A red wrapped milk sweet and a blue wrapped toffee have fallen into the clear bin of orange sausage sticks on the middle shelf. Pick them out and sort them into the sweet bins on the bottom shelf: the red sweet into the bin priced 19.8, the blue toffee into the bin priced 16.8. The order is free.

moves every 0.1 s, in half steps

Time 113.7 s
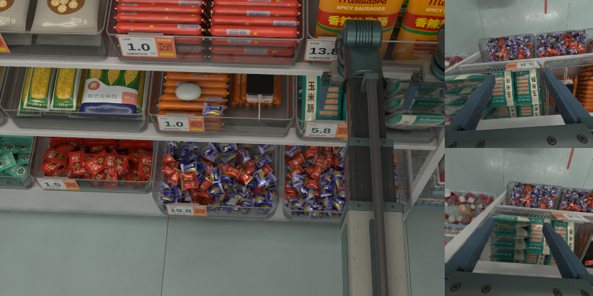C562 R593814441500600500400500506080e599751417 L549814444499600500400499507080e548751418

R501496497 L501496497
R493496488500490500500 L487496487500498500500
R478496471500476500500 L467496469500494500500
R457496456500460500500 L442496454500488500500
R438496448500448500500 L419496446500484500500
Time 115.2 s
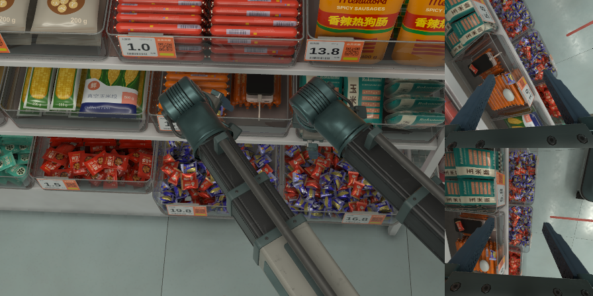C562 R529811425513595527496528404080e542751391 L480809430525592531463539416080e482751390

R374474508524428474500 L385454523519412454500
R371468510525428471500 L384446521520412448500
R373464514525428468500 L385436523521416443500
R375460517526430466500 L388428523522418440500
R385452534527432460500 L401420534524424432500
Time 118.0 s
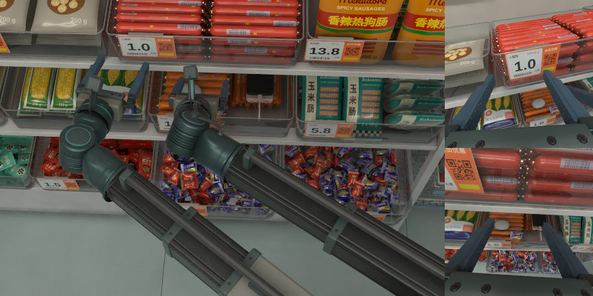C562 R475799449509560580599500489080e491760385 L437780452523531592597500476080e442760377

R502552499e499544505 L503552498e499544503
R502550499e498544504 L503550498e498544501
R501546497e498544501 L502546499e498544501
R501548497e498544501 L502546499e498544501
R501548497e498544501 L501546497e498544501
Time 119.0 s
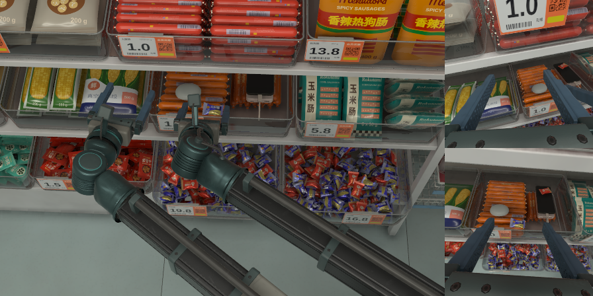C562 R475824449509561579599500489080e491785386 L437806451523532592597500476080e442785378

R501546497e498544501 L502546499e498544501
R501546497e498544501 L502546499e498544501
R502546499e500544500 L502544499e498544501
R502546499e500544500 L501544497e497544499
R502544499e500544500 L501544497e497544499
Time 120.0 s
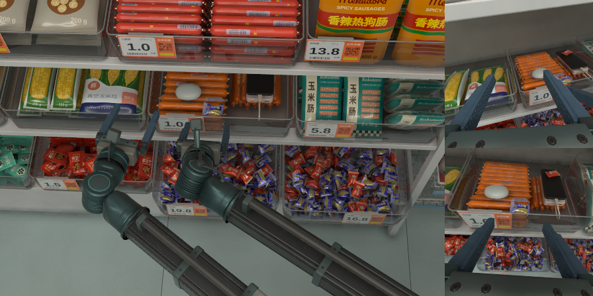C562 R475845449509559580599500489080e491808385 L437827451523530593597500476080e442808377

L502496499
hold
hold
hold
R505498520500500500482
R510498543498498501500
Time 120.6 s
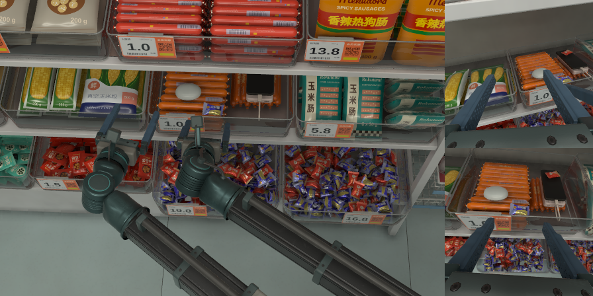C562 R476845452509559580599500489080e491808387 L437827451523530593597500476080e442808377

R512504563496498500500
R512508570493498500500
R509518562488500503500
R509526546483500503500
R505524527482500501500
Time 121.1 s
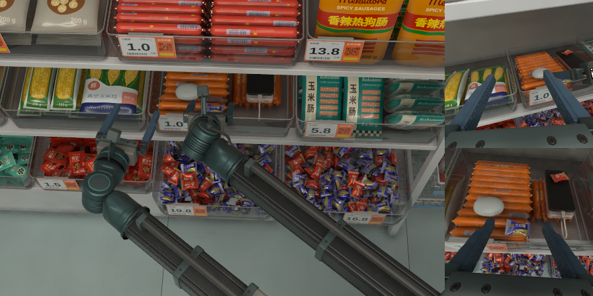C562 R478850468507568573600500490072e493808405 L437827452523530593597500476080e442808377

R502518515487500501500
R500508504
R502500499498500501500
hold
hold
R502496499
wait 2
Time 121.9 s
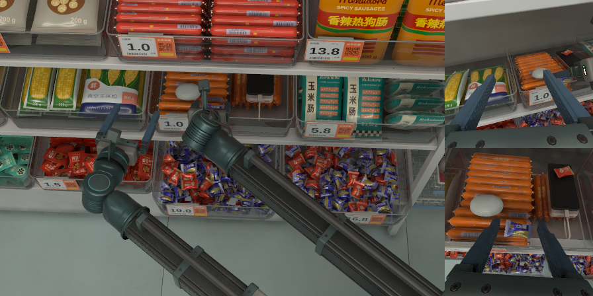C562 R478853469507571570600500490062e493808409 L437827452523530593597500476080e442808377

R503504501496500500500
R502510503491500501500
R501514506488498503500
R500516504485498502500
R502516503487500501500
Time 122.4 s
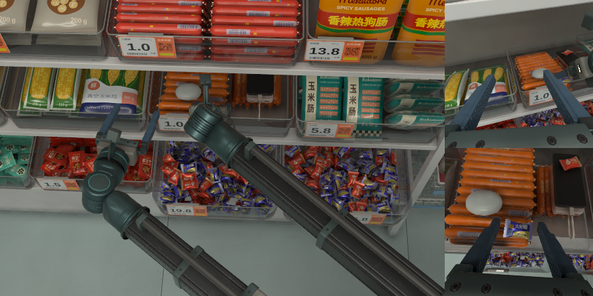C562 R478857470506578562600500491062e494808414 L437827452523530593597500476080e442808377

R502512503489500502500
R502508503491498501500
R503504501494500501500
R502500499
hold
R500496500500500500496
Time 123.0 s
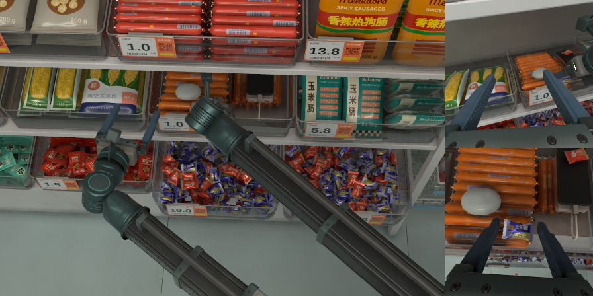C562 R478859471505582558600500491062e494808418 L437827452523530593597500476080e442808377

hold
R502496499
R501496497500500500496
hold
R502496499500500500496
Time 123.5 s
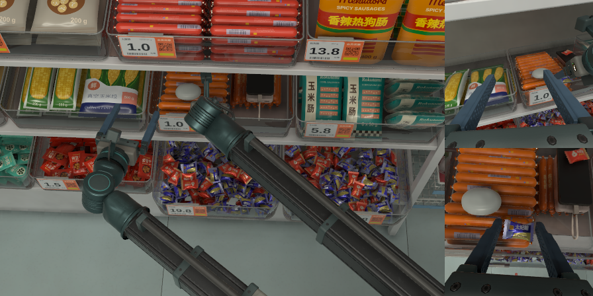C562 R478859471505582557600500491056e494808419 L437827452523530593597500476080e442808377

hold
R502496499500500500496
hold
R501496497500498500496
hold
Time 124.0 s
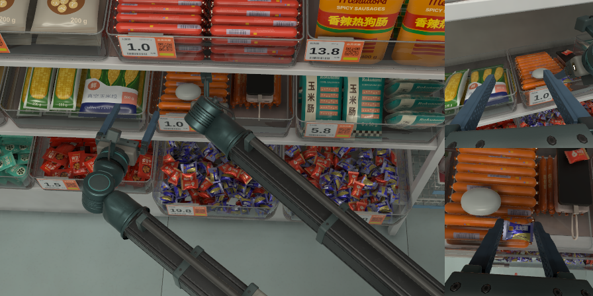C562 R478859471505582557600500491049e494808419 L437827452523530593597500476080e442808377

hold
hold
hold
R501488497507502500500
R501480497512502500500
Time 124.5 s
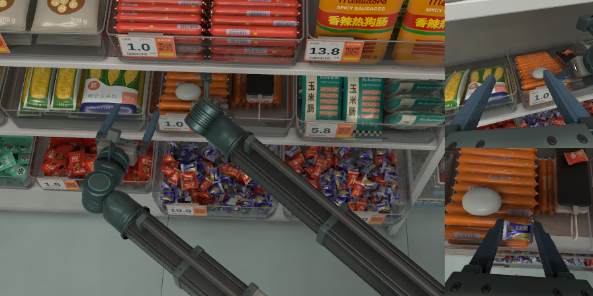C562 R478858471505580559600500491049e494808418 L437827452523530593597500476080e442808377

R501474495516500500500
R501468495520500498500
R501460490526500496500
R499452482528500497500
R497454464527500498500
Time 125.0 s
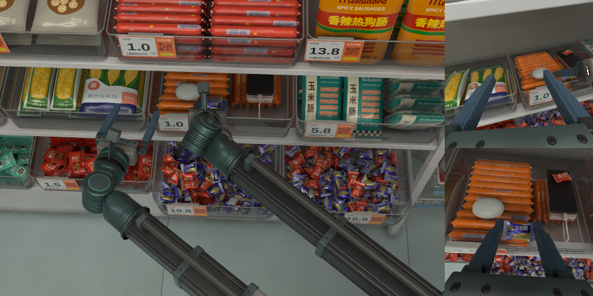C562 R478849468507566575600500491049e493808407 L437827452523530593597500476080e442808377

R497460445522500498500
R494472436513500499500
R496484435507500500500
R496492444
R497496453
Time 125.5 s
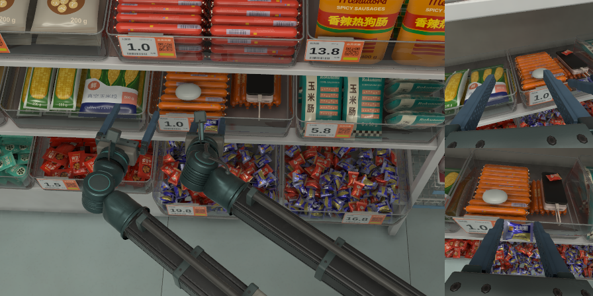C562 R476845452507559580600501491049e493808389 L437827452523530593597500476080e442808377

R498496473
R501496490
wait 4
R500496500
R499496498
hold
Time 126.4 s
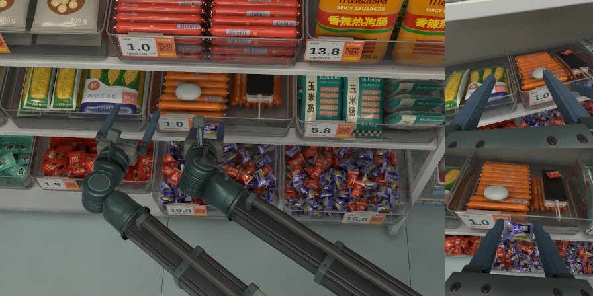C562 R476845450507559580600500491049e493808386 L437827452523530593597500476080e442808377

hold
hold
R502500499 L501500497
R502514499e496518500 L501512497e497518499
R502530499e497534502 L502530499e498534501
R502544499e497542502 L502544499e498542501
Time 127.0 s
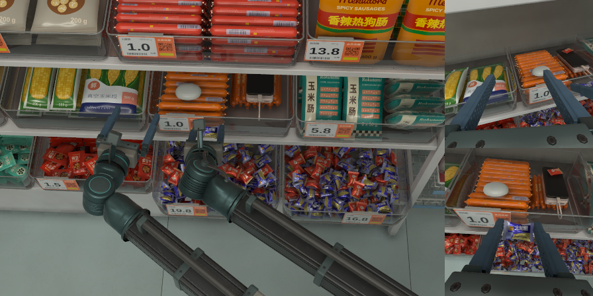C562 R476848450507559580600500491049e493811386 L437829451523530593597500476080e442811377

R502550499e498546504 L502550499e499546503
R502546499e497546502 L502546499e498546501
R502538499e496544498 L502536499e497544499
R501522497e496530498 L502520499e499530498
L501504497
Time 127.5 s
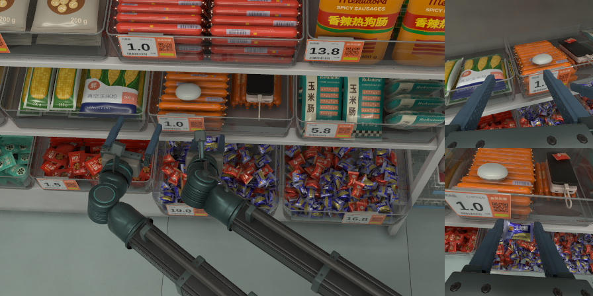C562 R476860450507559580600500491049e493823386 L437842452523530593597500476080e442823377

R502494499
hold
hold
hold
R523496495 L520496502500498500484
R547496493 L541496506500496500500
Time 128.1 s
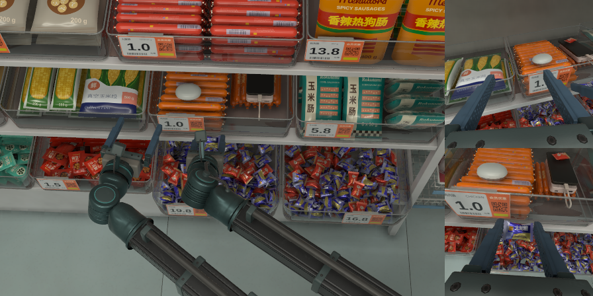C562 R477860450507559580600500491049e494822386 L438842452522530593597500476080e444822377

R571496490500500500500 L561496508500494500500
R584498489 L569496510500492500500
R593500488497500499500 L579496511500490500500
R600500488 L582496511500490500500
R602498487 L584498512500490500500
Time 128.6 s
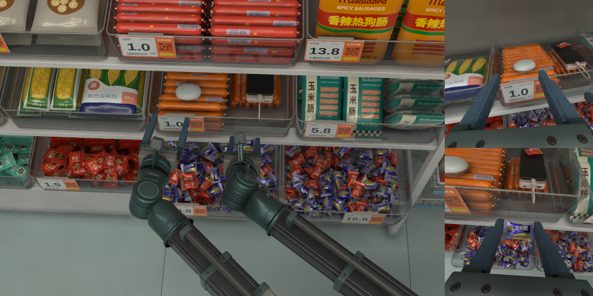C562 R500861448507560579600500492049e515822383 L457842455515530594599500484064e465822378

R602498487 L583498513500490500500
R600498488 L583498513500490500500
R602498487500498500500 L584500512499490498500
R599500487 L584500512497490499500
R602500487498500501500 L584502512498490501500
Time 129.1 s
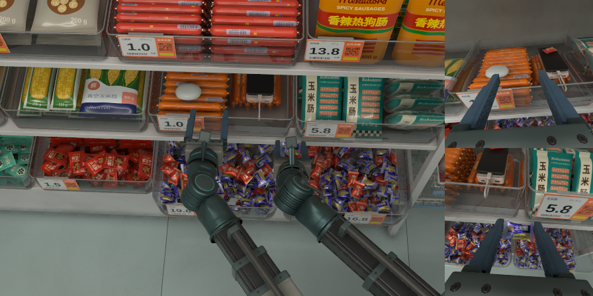C562 R527861445506561579600500493049e541823378 L479843459506532595600500493064e489823378

R602500487 L583502513498490501500
R600498488499500498500 L583502513497492499500
R596498489499500498500 L584504512496492500500
R589500488 L585508514496492500500
R575498489 L581512519493492500500
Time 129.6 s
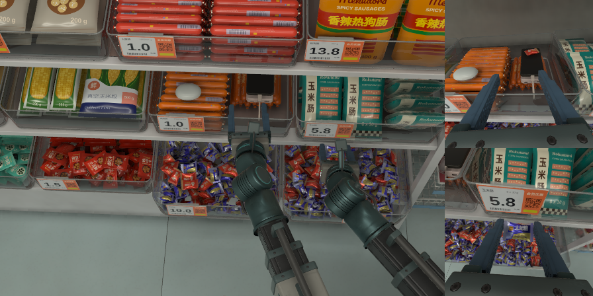C562 R553862442506562578600500493049e564823374 L501844463498534594600500502064e511823381

R556498492500500500500 L570518530490494499500
R532498495 L541520557487496498500
L511522580487500498500
R500498500500500500500 L495520592488500500500
L493516593490500499500
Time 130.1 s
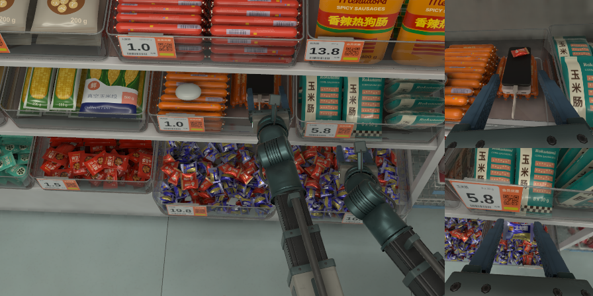C562 R560862442506562578600500493049e571823372 L510850480495544590600500505064e518823399

L496514594490500499500
L498512590491500501500
L498508581493500500500
L497506569
L497504553496500500500
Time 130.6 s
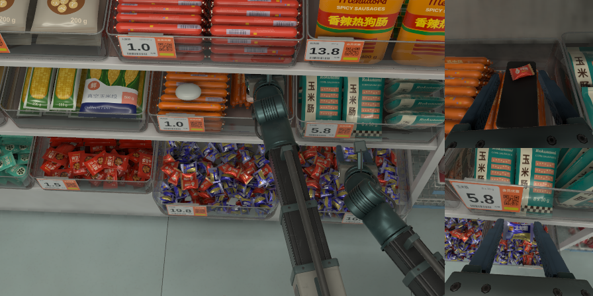C562 R560862442506562578600500493049e571823372 L508854503496550587600499505064e516823424

L499500538
L500498519
hold
hold
hold
hold
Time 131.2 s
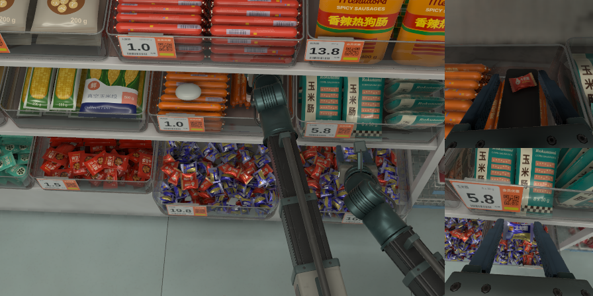C562 R560862442506562578600500493049e571823372 L508855509495551586600500505064e516823430

hold
L506502506497502499500
L510510513493504500500
L508518514488502500500
L503522510486500499500
L503520505486500499500
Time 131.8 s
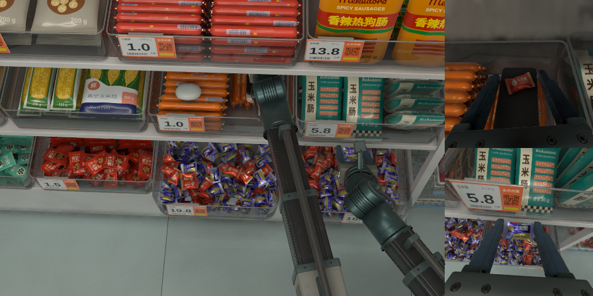C562 R560862442506562578600500493049e571823372 L509859511497557582600500504064e516823435

L502516503488502500500
hold
hold
hold
L501496497500500500496
hold
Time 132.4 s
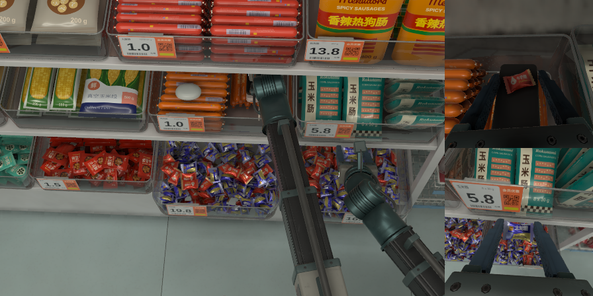C562 R560862442506562578600500493049e571823372 L509861512497561579600500503064e516823437

hold
hold
hold
L502496499500500500496
hold
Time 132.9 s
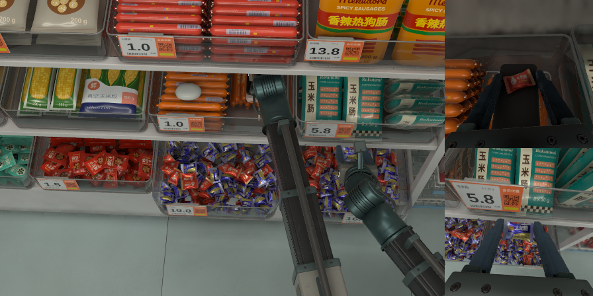C562 R560862442506562578600500493049e571823372 L509861512497561579600500503056e516823437

L502496499500500500496
hold
L500496500500500500496
hold
L502496499500500500496
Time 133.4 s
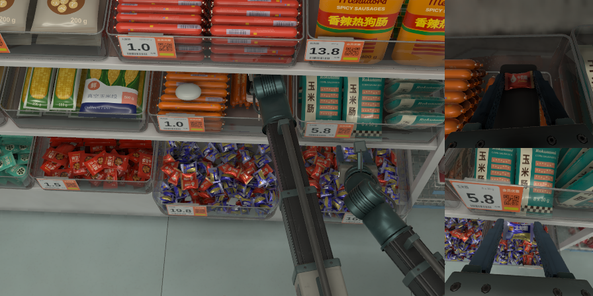C562 R560862442506562578600500493049e571823372 L509861512497561579600500503047e516823438

hold
hold
hold
L501496497500500500506
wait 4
L499486498504498500500
L500474496512498500500
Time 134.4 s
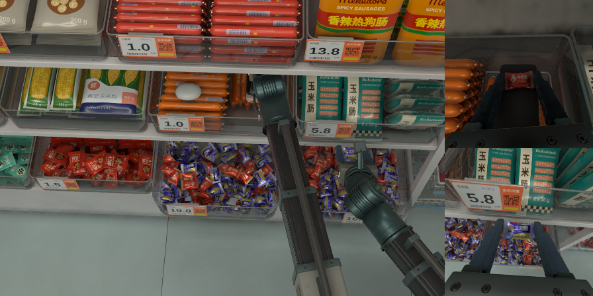C562 R560862442506562578600500493049e571823372 L509861512497560580600500504047e516823437

L501464490517498501500
L501458478520498502500
L502464450517500501500
L502476422512500500500
L503482405507500500500
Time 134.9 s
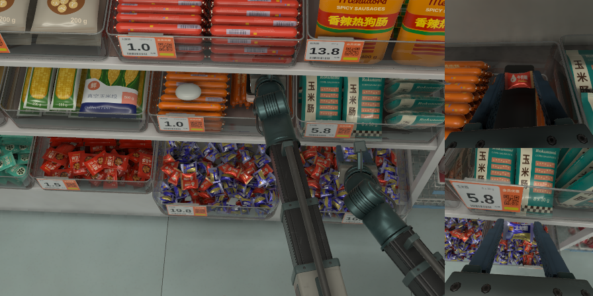C562 R560862442506562578600500493049e571823372 L510853502496548587600500505047e517823422

L504486399505500501500
L504480399507500500500
L504474402512500500500
L505466404514500501500
L505464404516500500500
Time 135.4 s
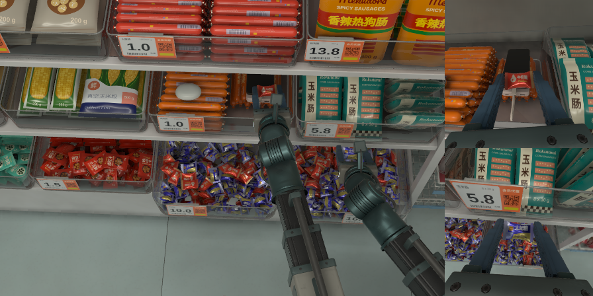C562 R560862442506562578600500493049e571823372 L511848476496540591600500504047e519823394

L504466402516500500500
L500474404512500500500
L487494412501498502500
L468518428488498500500
L449544454477500500500
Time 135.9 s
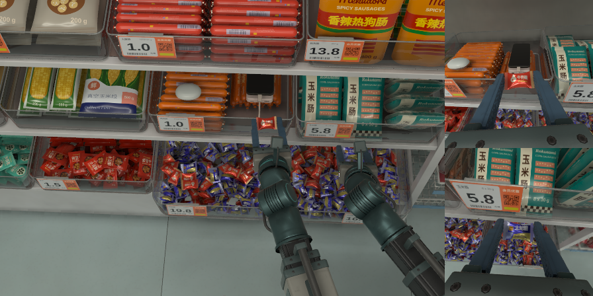C562 R560862442506562578600500493049e571823372 L508845452495536593600500505047e519823369

L434560477468498498500
R502498499 L434560491468498498500
L443552495471498499500
L454542497474498499500
L466532497481498500500
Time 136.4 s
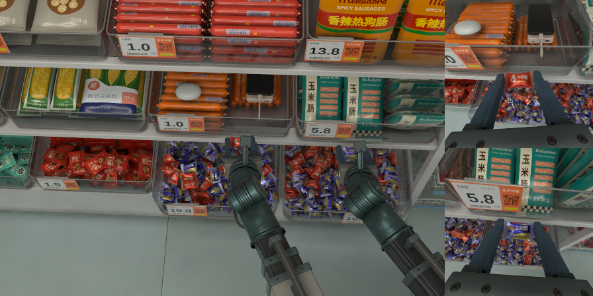C562 R560862442506562578600500493049e571823372 L493860448495559581600500506047e506823375

L480516498488498500500
hold
hold
hold
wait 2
R502502499 L502500499
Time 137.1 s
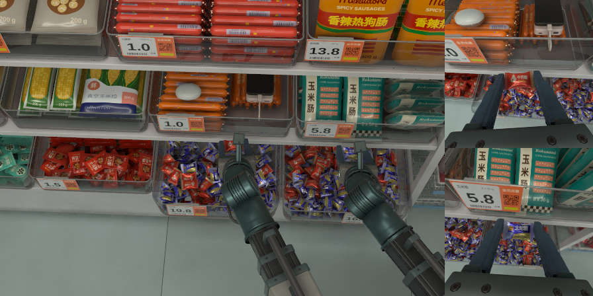C562 R560862442506562578600500493049e571823372 L490862448494563578600500507047e504823377

R502510499e502512499 L500508500e498512501
R502520499e502522499 L500518500e498522501
R501528497e502532499 L501528497e498532501
R501536497e502538499 L501536497e500538500
R500544500e501542502 L502544499e499542503
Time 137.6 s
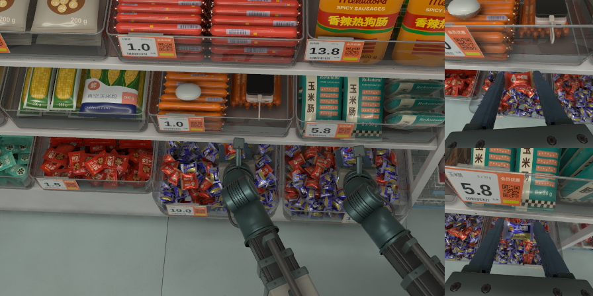C562 R560867441506562578600500493049e571829372 L490868448494563578600500507047e504829377

R500552500e501544506 L500552500e499544505
R502554499e500546504 L502552499e499546505
R501550497e501544502 L502550499e499544503
R501550497e501544502 L502548499e499544503
R502548499e501544502 L500546500e498544501
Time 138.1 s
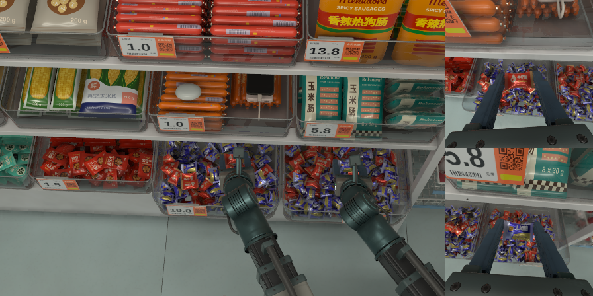C562 R560882441506564577600500493049e571842373 L490882448494564576600500507047e504842377

R502550499e501544502 L501550497e498544501
R500550500e501544502 L501548497e498544501
R499548498e501544502 L502548499e498544501
R501548497e500544500 L500548500e498544501
R501548497e502544499 L500548500e498544501
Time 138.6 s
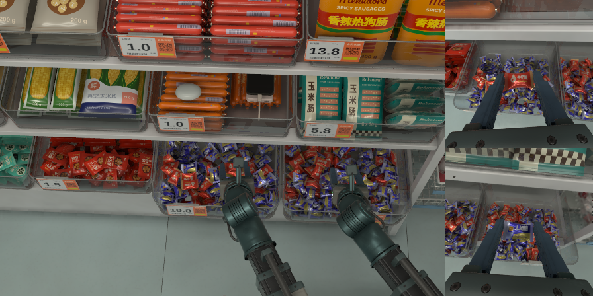C562 R560894441506564577600500493049e571854373 L490895448494565576600500507047e504854377

R500548500e501544502 L502548499e498544501
R500548500e501544502 L502546499e500544500
R502548499e501544502 L501546497e499544498
R502550499e501544502 L499548498e498544501
R502548499e501544502 L500548500e498544501
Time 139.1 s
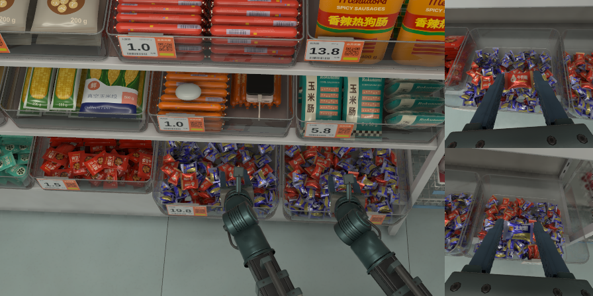C562 R560907442506564577600500493049e571867373 L490907448494564576600500507047e504867377

R500548500e500544500 L502548499e498544501
R499548498e500544500 L502546499e500544500
R499548498e500544500 L502548499e498544501
R502548499e502544499 L500546500e498544501
R502548499e503544501 L500548500e498544501
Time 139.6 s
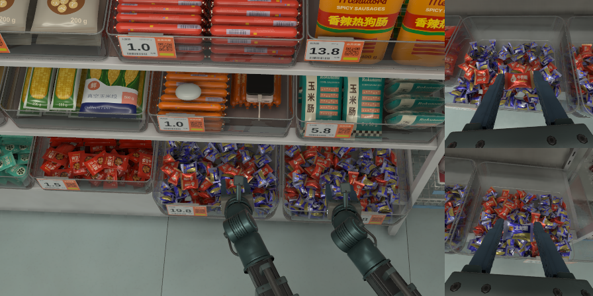C562 R560919442506564577600500493049e571879373 L490920448494564576600500507047e504879377

R502546499e502544499 L502546499e500544500
R500540500e501544497 L502540499e500544496
R499532498e501540495 L501530497e499540494
R501520497e501528497 L499520498e498528497
R502508499e502512499 L500508500e500512500
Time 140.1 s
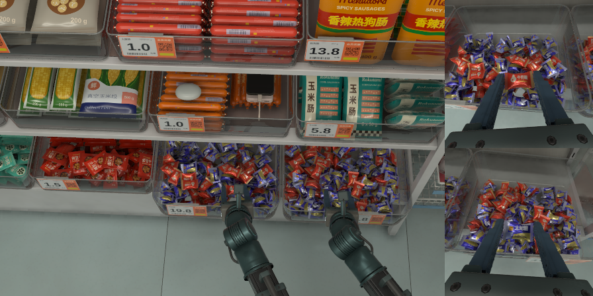C562 R560929441506562578600500493049e571890372 L490930448494563578600500507047e504890377

hold
hold
hold
hold
R500510504494500501500 L501508502493502500500
R501522509485500502500 L500522507486502499500
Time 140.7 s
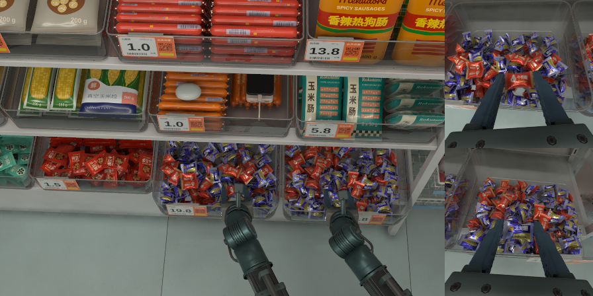C562 R560930442505564577600500493049e571890373 L490931448495564576600500507047e504890378

R501532513480498502500 L499530514478500499500
R502536515476498503500 L500536516476500498500
R503542517471500501500 L499540517471500499500
R500544519466500502500 L499542517467500499500
R501540521467500504500 L500540519467500499500
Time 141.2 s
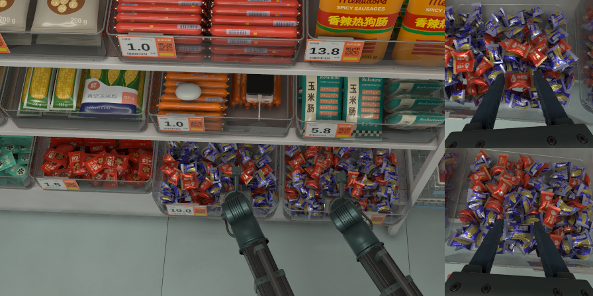C562 R561942447504582557600500494049e571890388 L490942453496583556600500507047e502890393

R501534518469500503500 L500534519468500498500
R502526515473500502500 L500526516473502498500
R503520512478500502500 L500520512477502497500
R503514510482500501500 L500512507483500499500
R501508506487500501500 L500508507488500500500
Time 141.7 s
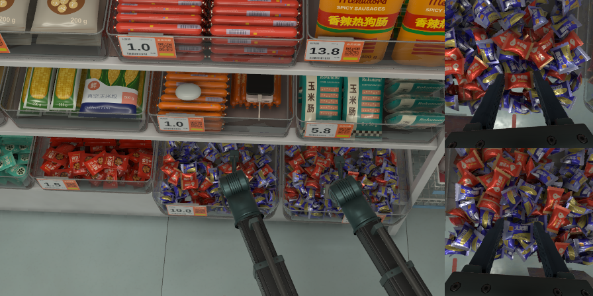C562 R561948451502593538600500494049e571890404 L489949457498593537600500506047e500890409

R499502503 L500502504494500501500
L500498500
L501496497500500500500
hold
hold
R502496499500500500518 L501496502502500499518
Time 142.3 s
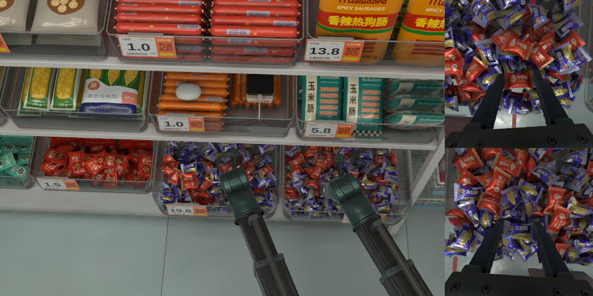C562 R561949451502593536600500494049e571890406 L489949457498594535600500506047e500890411

R502496499500500500517 L501494502502500499519
R502492499507500500500 L500490500507500500500
R501484497515500498500 L500482496516500500500
R499476494522500498500 L500474493524498502500
R500470493527500498514 L501466490530498503523
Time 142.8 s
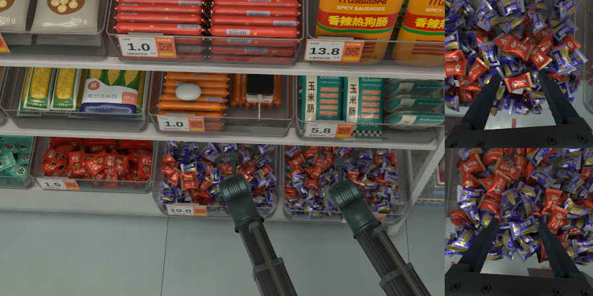C562 R561947450503589545600500494066e571890400 L489946457498589545600499507066e500890405

R501464490529500499500 L502458487534500503500
R499458487532500499500 L501452483536500502500
R499452482534500498500 L502448480536500502500
R499448479534500498500 L501444478536500502500
R497446476534500498500 L501440471537500503500
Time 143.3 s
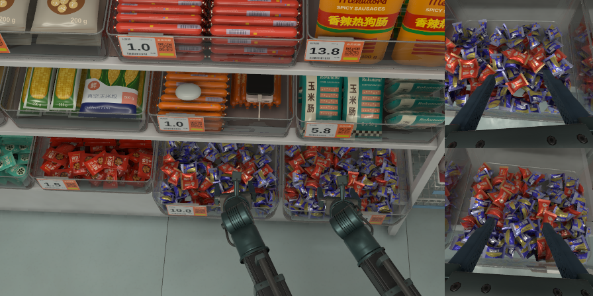C562 R561936447504573569600500494080e571890382 L490935453496571571600499506080e502890385

R499444471533500496500 L502438464536500502500
R498442459533500496500 L502442452532500502500
R497444448529500499500 L501450443527498502500
R496456439522500498500 L489462451520498502500
R497468437516500500500 L479474469513500502500
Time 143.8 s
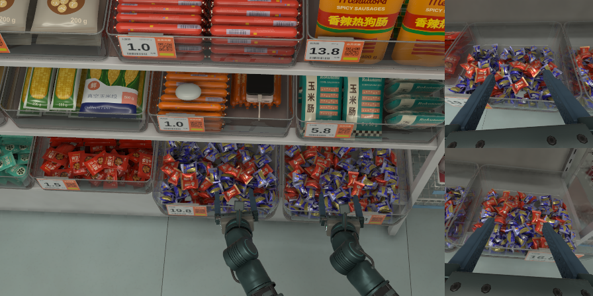C562 R560923435505551586600500494080e572890362 L489922440494550586600500507080e505890364

R497480441509500499500 L483486487
R497488453504500500500 L495494496
R498494473
L500496500500500500500
R500498500500500500500
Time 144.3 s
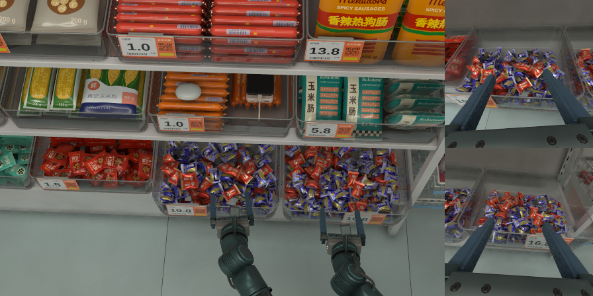C562 R559920425505547588600500494080e573890351 L487920439494547588600500507080e503890362

hold
R502498499
hold
hold
hold
L502496499
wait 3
L502498499500500500500
hold
hold
L499496498
hold
hold
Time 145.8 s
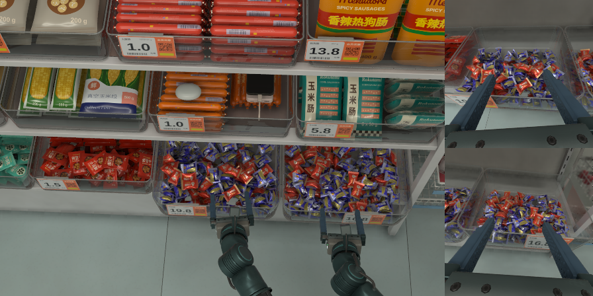C562 R560920425506547588600500494080e573890351 L487920439494547588600500507080e503890362

hold
hold
hold
hold
hold
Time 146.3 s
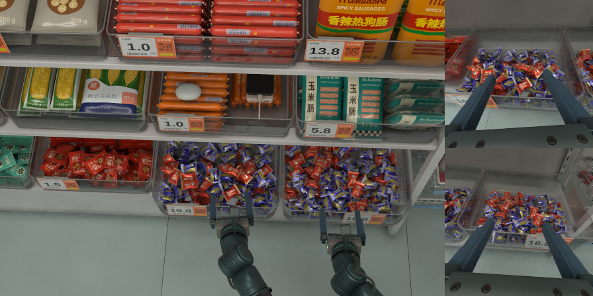C562 R560920425506547588600500494080e573890351 L487920439494547588600500507080e503890362

done
